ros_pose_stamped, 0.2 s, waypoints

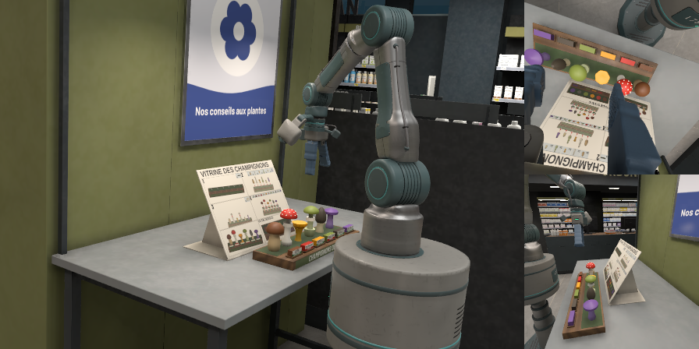R 375 -265 280, 0 0 -100, 11 99 0, 90. Base. Camera -286 1398 569, 44 -88 -17, -89 -46 7
pose: {position: {x: 0.3750, y: -0.2653, z: 0.2798}, orientation: {x: 0.055, y: 0.998, z: 0.000, w: 0.000}}
gripper: {position: 0.0900}
base: {forward: 0.0000, left: 0.0000, turn_left: 0.000}

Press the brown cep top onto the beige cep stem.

pose: {position: {x: 0.3743, y: -0.2656, z: 0.2787}, orientation: {x: 0.058, y: 0.998, z: -0.002, w: 0.002}}
base: {forward: -0.0002, left: 0.0000, turn_left: 0.000}
